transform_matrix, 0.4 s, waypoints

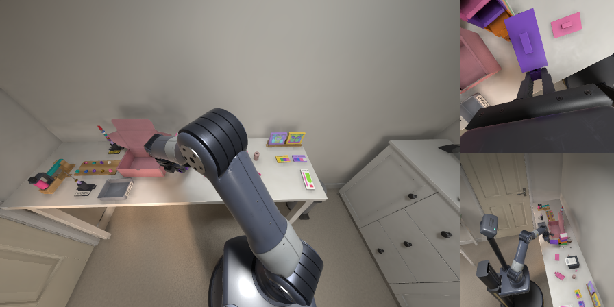R 440 389 157, 25 -5 -97, -22 -98 0, 19. Base. Head 0 49. Camera 19 155 751, 66 0 -75, 0 -100 0
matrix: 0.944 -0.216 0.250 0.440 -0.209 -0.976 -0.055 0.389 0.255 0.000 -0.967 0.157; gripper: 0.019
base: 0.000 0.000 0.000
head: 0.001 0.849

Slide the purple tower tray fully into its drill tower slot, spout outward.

matrix: 0.965 0.024 0.262 0.464 0.024 -1.000 0.003 0.409 0.262 0.003 -0.965 0.144; gripper: 0.000
head: 0.004 0.850
